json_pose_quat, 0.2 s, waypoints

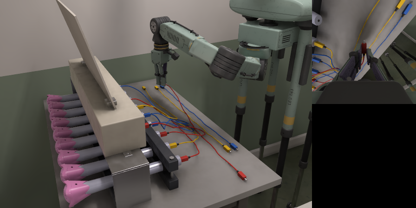R 560 -219 114, 0 0 -100, -95 -32 0, 12. Base. Camera 1235 771 600, -48 -75 -45, -83 56 -4
{"arm": {"position": [0.560, -0.219, 0.114], "rotation": [0.002, 0.813, -0.582, -0.001], "gripper": 0.012}, "base": [0.000, 0.000, 0.000]}

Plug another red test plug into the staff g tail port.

{"arm": {"position": [0.579, -0.223, 0.128], "rotation": [0.002, 0.859, -0.512, 0.000], "gripper": 0.000}}
